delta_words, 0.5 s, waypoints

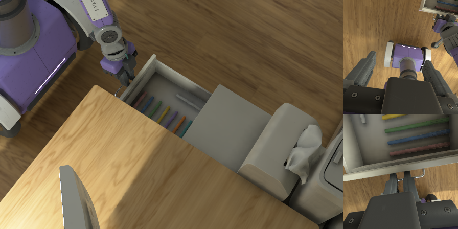R -9 1380 693, 25 95 -16, -54 0 -84, 14. L 16 1030 902, 0 100 0, -54 0 -84, 94. Camera 1446, 8 92 39, 100 -8 0

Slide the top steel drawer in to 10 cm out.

R right 62 up 1 near 39 tipright 1 L right 0
